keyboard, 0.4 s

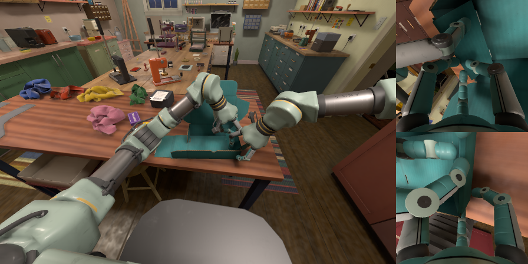R 162 417 343, -30 93 20, 80 36 -47, 43, tips 0 -30 147, 25 15 146, -26 15 147. L 163 382 419, 56 83 -1, -83 56 -1, 17, tips 0 17 146, 16 -5 146, -16 -5 146. Base. Camera 465, 0 68 73, 100 0 0

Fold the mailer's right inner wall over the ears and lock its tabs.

R> a4 w5 x1 L> a1 r1 x1 index -1 -4 1 middle 1 -4 1
